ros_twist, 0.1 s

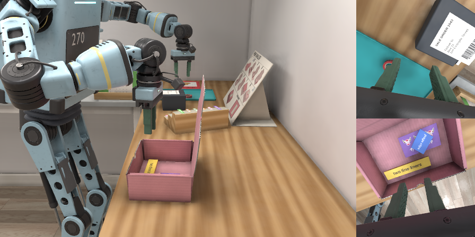R 422 -330 161, -1 0 -100, 1 -100 0, 30. L 356 500 150, -1 -1 -100, -87 -50 1, 52. Base. Camera 679 -1230 494, -18 93 -31, 98 20 1

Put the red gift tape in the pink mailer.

right_twist: {linear: {x: 0.000, y: 0.000, z: 0.000}, angular: {x: 0.00, y: 0.00, z: 0.00}}
right_gripper: {position: 0.030}
left_twist: {linear: {x: 0.012, y: 0.275, z: -0.019}, angular: {x: -0.03, y: -0.01, z: -0.15}}
left_gripper: {position: 0.052}
cmd_vel: {linear: {x: 0.000, y: 0.000}, angular: {z: 0.00}}
